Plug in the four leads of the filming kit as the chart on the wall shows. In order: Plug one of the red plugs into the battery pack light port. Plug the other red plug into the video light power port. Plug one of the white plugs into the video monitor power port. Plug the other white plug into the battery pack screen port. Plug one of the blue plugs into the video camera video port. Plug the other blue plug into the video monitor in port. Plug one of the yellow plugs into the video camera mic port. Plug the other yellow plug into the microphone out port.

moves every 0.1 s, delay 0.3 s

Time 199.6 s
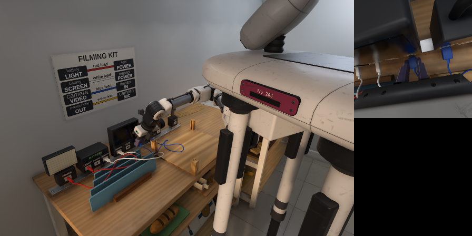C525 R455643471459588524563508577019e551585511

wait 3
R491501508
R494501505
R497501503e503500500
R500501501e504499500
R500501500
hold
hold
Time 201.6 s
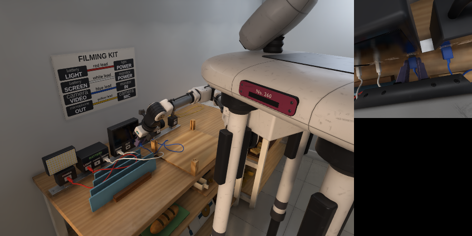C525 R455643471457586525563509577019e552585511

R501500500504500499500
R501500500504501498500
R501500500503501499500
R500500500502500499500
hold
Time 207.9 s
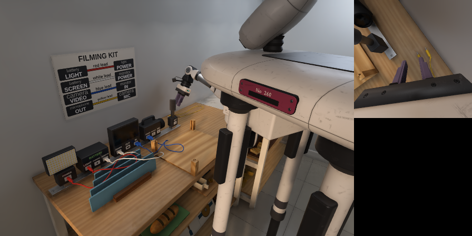C525 R501632574462590479453501588031e571596512

R496511498
R498504499
R499500500500499500500
hold
R500500500500500500500
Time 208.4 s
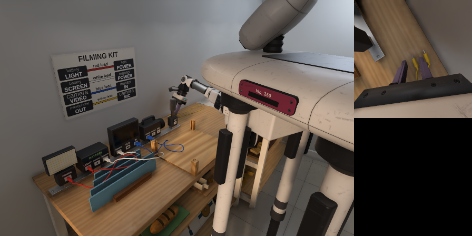C525 R497646575464591477446500584031e565601512

hold
hold
hold
R503507504500501500500
R506514507500503500500
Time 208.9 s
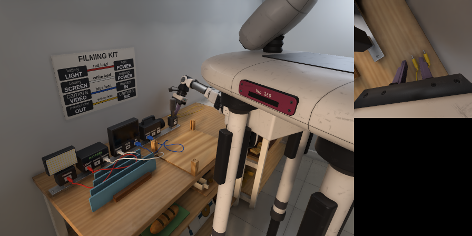C525 R497646575464591477446500584031e564601512

R505518506
R502515503
R500513500
R500512500
hold
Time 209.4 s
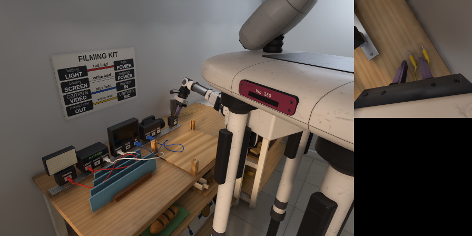C525 R498652577464591478448500586031e564604512

R500502500
hold
hold
R500502500500500500469
hold
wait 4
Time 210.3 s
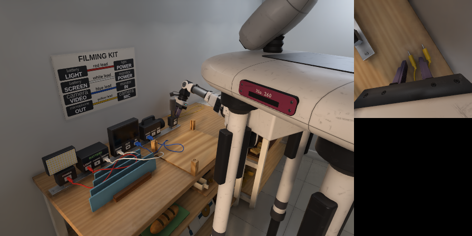C525 R498655577464591478448500586031e564606512

hold
hold
hold
hold
R499491501
R500479500
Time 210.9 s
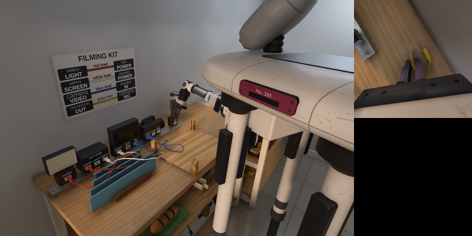C525 R499655577464591478448500586010e564606512

R504463498500503501500e513483500
R510454495500506501500e523481500
R517450493499511502500e536482497
R522450490498514504500e544484494
R526449490498516504500e545486491
R526449490498516505500e541487490
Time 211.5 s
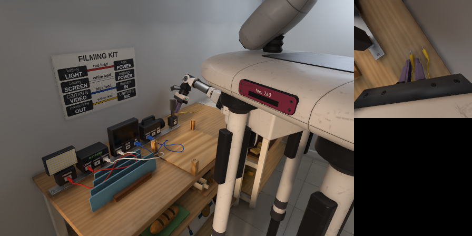C525 R500642577462590480452499588010e569600512

R526449490498516505500e538487488
R527450492499517506500e537485487
R527450493500518507500
R527450495500518508500
R528449496500518509500
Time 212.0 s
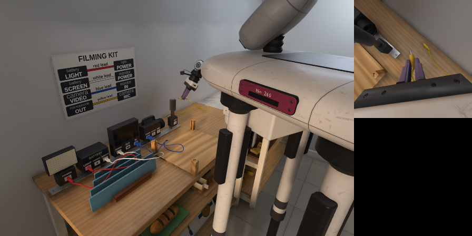C525 R513616572451587490478499598010e591592508

R529449497501519509500e531486481
R529450497502520509500e531484479
R529450497502520509500e527484480
R529450497501519509500e524483479
R529450497502519509500
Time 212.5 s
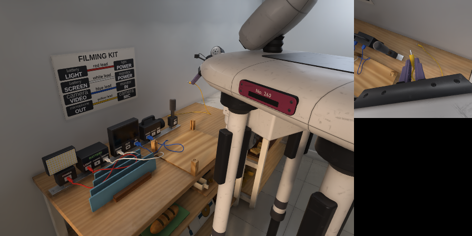C525 R527589569439579509512497599010e608586499

R529450496503520509500
R530450494504520508500e521482475
R530451492505521507500e521478472
R530450491506522507500e519477471
R530450490506522507500e516477470
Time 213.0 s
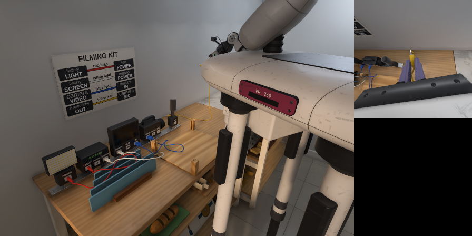C525 R542563568435568535547498589010e621578488

R531451489506522506500e513476470
R531452489506522506500e511474468
R528458488506520505500
R516481486503514503500
R501509485500508501500
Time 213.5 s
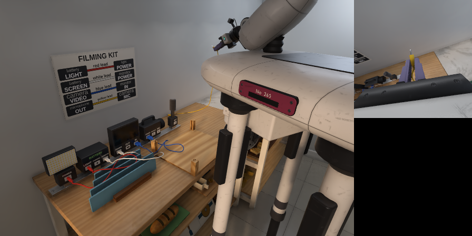C525 R558537563448555565577498564010e630566473

R488533484497503499500e511508488
R483543484495499497500e510511492
R488531489495498497500
R495513496
R499502499499499500500
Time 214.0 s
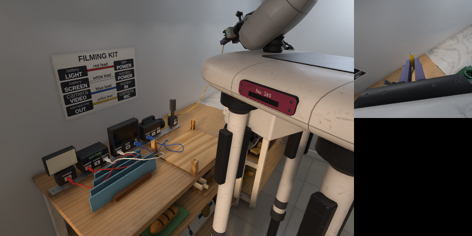C525 R564532556461551577589500545010e635561462

hold
hold
hold
hold
hold
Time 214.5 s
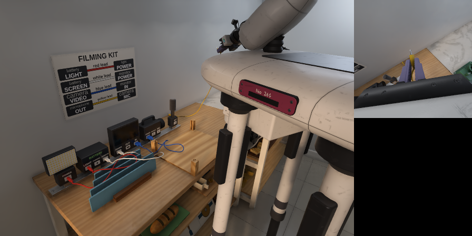C525 R561541553461555574588500547010e637563461

R491521493498499499500
R483542486495498497500e506510497
R477552482493497496500e506511497
R476550480493496496500e504508499
R473549479493496496500e501507503
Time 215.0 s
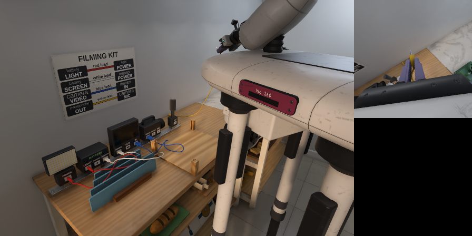C525 R559543552461556573588500548010e637564461

R471546478493496496500e499504506
R468544476492495495500e495500509
R467542475492494495500e492496511
R465541474493494495500
R464539474493494495500
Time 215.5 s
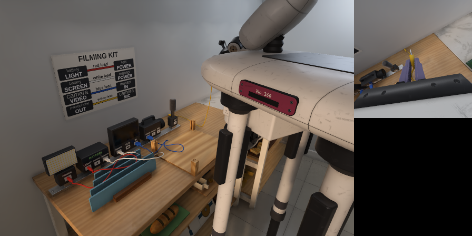C525 R546569541461566564585499553010e639568462

R464539473493494494500
R465539474493494494500e481491522
R465539474493494495500e478493524
R465539473492494495500e475507534
R464539471493493495500e471512537
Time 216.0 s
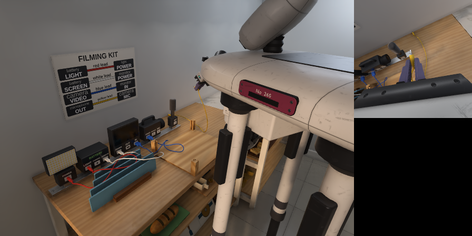C525 R528590528462577551579499561010e633566470

R462538470494492495500e467505534
R462537468494492494500e463496530
R463536469495492495500
R468533479496493496500
R474529490497495498500
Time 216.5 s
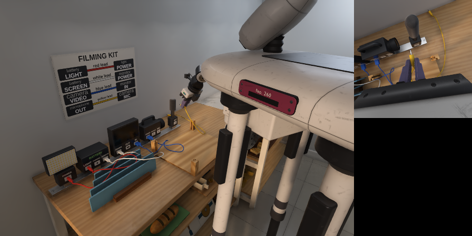C525 R509611513465586536571500570010e619567486

R481522499
R487516503500499500500
R494508503
R498503502
hold
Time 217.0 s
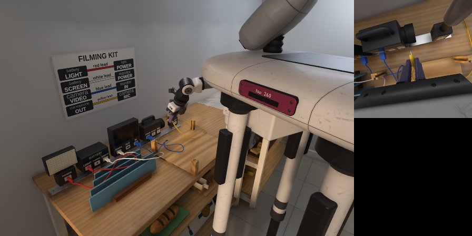C525 R493627504467590527564500577010e602568498

hold
hold
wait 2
R496509495e494498502
R491519490
R487526487501500501500
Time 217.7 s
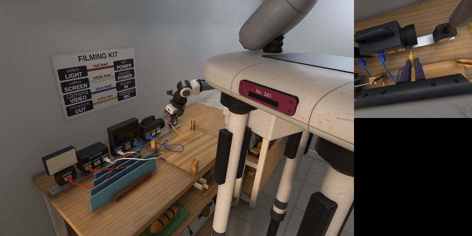C525 R492629505467590527563500577010e600570499

R486528487501500502500
R488523491
R490516496
R493507501
R495502503
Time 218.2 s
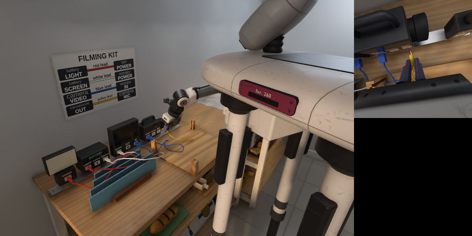C525 R486640500466590528563500577010e594572503

R496500504
R495500504e496498501
R495500505e496497501
R494499505
R493499506
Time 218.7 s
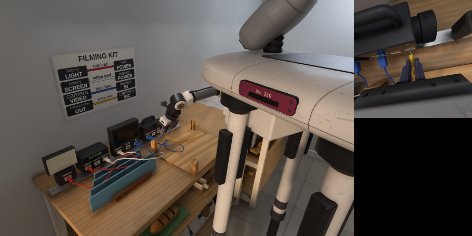C525 R483643501466590528563500577010e590575505

R493499506501500501500
R492499507
R491499508
hold
hold
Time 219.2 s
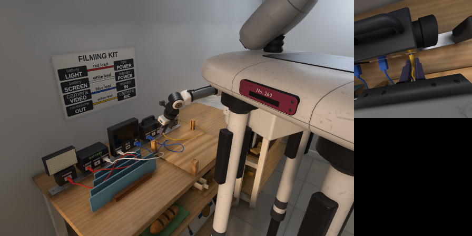C525 R481643502467590527563500577010e588574505

R496499504
R498499502
R500499501
R501499499
R501499499
R501499499
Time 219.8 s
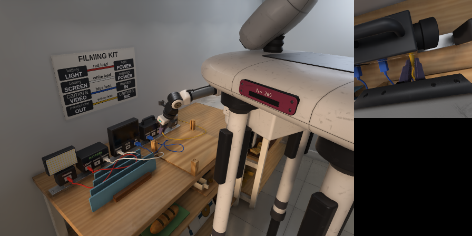C525 R481643503467590527563500577010e587574506

hold
hold
R501499499500500500518
hold
hold
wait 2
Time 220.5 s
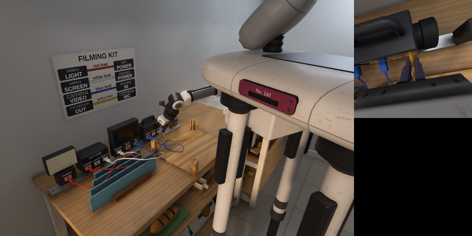C525 R481643503465589528563500577010e588575506

hold
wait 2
R504491497500500500503
R508480494
R512468493e514481489
R516464497e519481486
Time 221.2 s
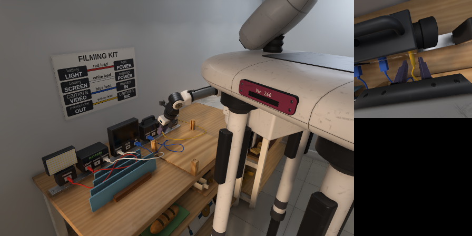C525 R481643503465589528563500577028e588575506

R524474512e531492484
R531489530e540506484
R536498540500499500500e543512482
R537500541e539514482
R538500541e537514481
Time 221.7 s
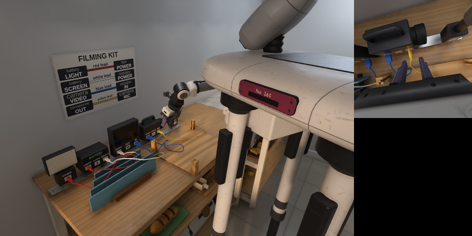C525 R488629502465589528563500577031e597568500

R538500542e532514482
R538500542e527514483
R536500541501500500500e522513485
R530500541e516512490
R523500541500500501500e506510497
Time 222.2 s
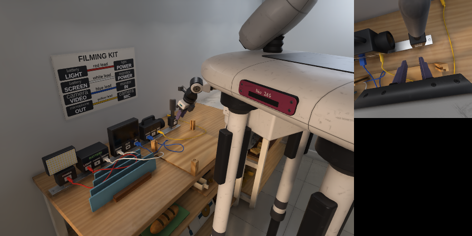C525 R508628523465589528562500578031e617575491

R511500541e495506506
R499500541501500500500
R484499540
R474500539501500500500
R466499539e460502528
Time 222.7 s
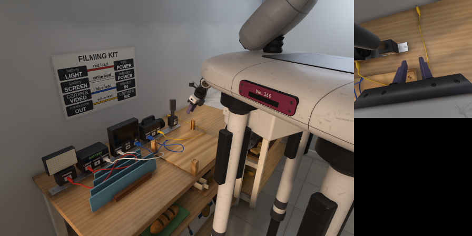C525 R521628545464589528562501578031e623581487

R462499539e456500527
R459499539501499501500e452501526
R459502538e451504523
R464510534
R471520527
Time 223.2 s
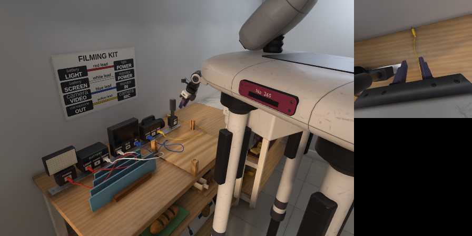C525 R509628565464589528562500579031e605583500

R480531519
R486537513e485518505
R490531508
R492521505
R495510503
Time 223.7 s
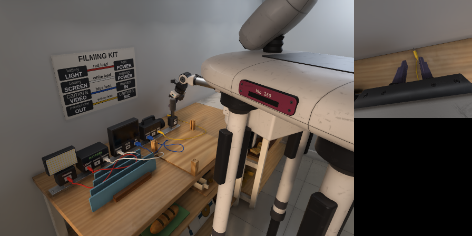C525 R492636581463589528561500579031e585589509

hold
R500500500
hold
hold
hold
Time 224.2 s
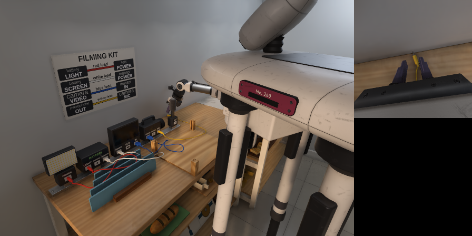C525 R489646584463588529561500579031e581594510

hold
R500508504500501500500
R500515507
R500518505
R501515502
R501513501
R500512500
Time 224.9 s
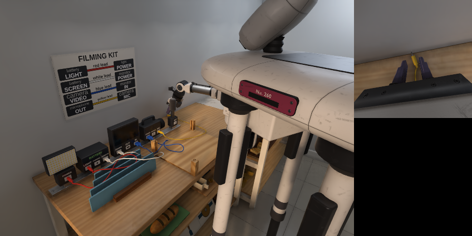C525 R489649585463588529562500579031e580596510

R500508500
hold
hold
R500503500500501500469
hold
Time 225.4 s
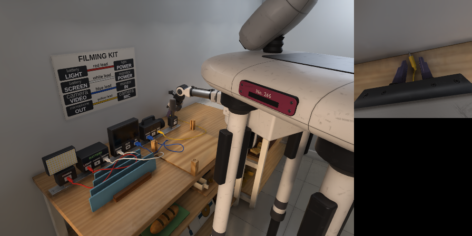C525 R489655585463588529562500579031e580599510

R500503500499500500500
Re499498500
hold
hold
hold
hold
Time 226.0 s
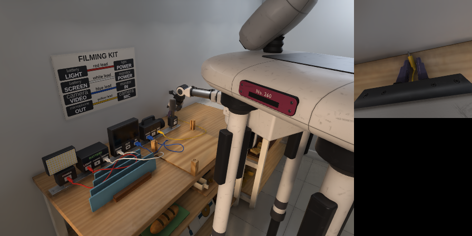C525 R490655586463588529562500578012e580599510

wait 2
R503494495
R509483490
R519469485
R525462480500500500500e532477490
R530459477e537473486
